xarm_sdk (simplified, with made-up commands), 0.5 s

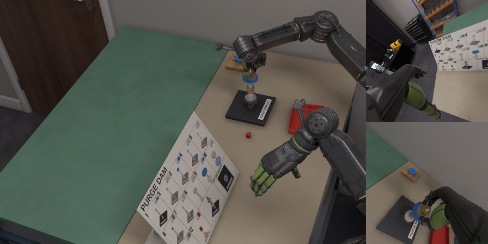R 395 -560 192, 0 1 -100, -57 -82 -1, 31, tips 15 24 125, 24 70 126, 6 68 125, -10 41 61, -22 40 56. L 525 75 365, 0 0 -100, -100 0 0, 96, tips 15 12 123, 21 -106 124, 4 -106 125, -13 -107 122, -28 -104 102. Base. Camera 838 887 1459, -8 -71 -70, -97 21 -10
right.set_servo_cartesian([395.3, -559.8, 192.5, -179.3, 0.3, -34.9])
right.set_gripper_position(270)
right.move_thumb(14.6, 23.8, 124.6)
right.move_index(24.2, 70.2, 125.8)
right.move_middle(6.3, 68.4, 124.7)
right.move_ring(-9.7, 41.2, 61.5)
right.move_little(-21.8, 40.0, 56.0)
left.set_servo_cartesian([525.0, 74.9, 364.5, 179.9, 0.1, -90.0])
left.set_gripper_position(850)
left.move_thumb(15.0, 12.0, 123.1)
left.move_index(21.1, -105.6, 124.2)
left.move_middle(3.9, -106.2, 125.3)
left.move_ring(-12.6, -106.9, 121.5)
left.move_little(-28.2, -104.4, 102.2)
base.move(0.0, 0.0, 0.0)

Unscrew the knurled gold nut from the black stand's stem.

right.set_servo_cartesian([395.3, -560.0, 192.3, -179.3, 0.4, -34.3])
right.set_gripper_position(67)
right.move_thumb(14.6, 29.8, 124.6)
right.move_index(23.2, 63.2, 125.8)
right.move_middle(6.3, 61.9, 125.4)
right.move_ring(-9.7, 40.2, 66.5)
right.move_little(-20.7, 39.0, 60.0)
left.set_servo_cartesian([525.1, 74.7, 364.4, 180.0, 0.1, -90.0])
